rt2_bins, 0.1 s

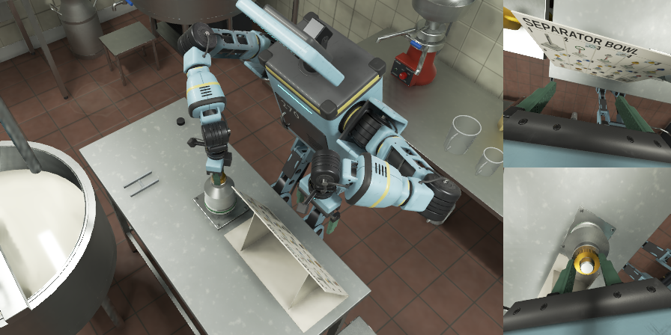R 455 -2 183, 0 1 -100, -73 -68 0, 42. L 380 360 333, 0 0 -100, 0 -100 0, 110. Base. Camera 933 771 1411, -38 -47 -79, -79 61 1

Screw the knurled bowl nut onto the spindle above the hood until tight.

0 128 128 128 128 128 128 116 128 128 128 128 128 128 0 128 128 128
